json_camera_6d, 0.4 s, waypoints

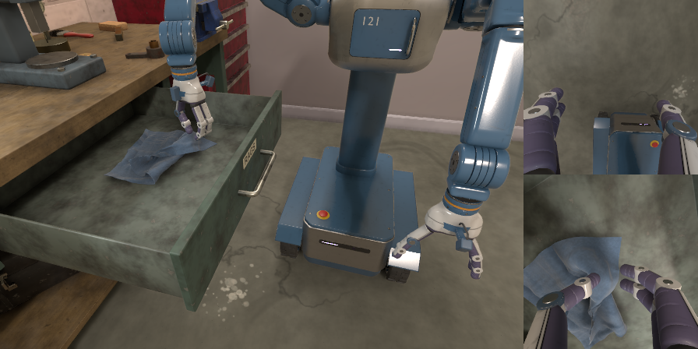R -178 -115 838, 3 81 59, 79 34 -52, 27, tips 0 -24 145, 12 21 146, -12 20 146. L 367 181 661, 1 83 55, -95 -16 25, 126, tips 0 75 145, 12 -74 147, -12 -74 147. Camera 1085, -3 -81 -59
{"right": {"position": [-0.178, -0.115, 0.838], "rotation": [0.618, -0.478, 0.624, 0.785, 0.343, -0.516], "gripper": 0.027, "thumb": [0.000, -0.024, 0.145], "index": [0.012, 0.021, 0.146], "middle": [-0.012, 0.020, 0.146]}, "left": {"position": [0.367, 0.181, 0.661], "rotation": [-0.297, 0.530, -0.794, -0.955, -0.159, 0.250], "gripper": 0.126, "thumb": [0.000, 0.075, 0.145], "index": [0.012, -0.074, 0.147], "middle": [-0.012, -0.074, 0.147]}}

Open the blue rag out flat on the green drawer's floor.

{"right": {"position": [-0.166, -0.099, 0.861], "rotation": [0.692, -0.446, 0.568, 0.721, 0.388, -0.574], "gripper": 0.032, "thumb": [0.000, -0.026, 0.146], "index": [0.012, 0.024, 0.147], "middle": [-0.012, 0.024, 0.147]}, "left": {"position": [0.367, 0.181, 0.661], "rotation": [-0.296, 0.530, -0.795, -0.955, -0.158, 0.251], "gripper": 0.126, "thumb": [0.000, 0.075, 0.145], "index": [0.012, -0.074, 0.147], "middle": [-0.012, -0.074, 0.147]}}
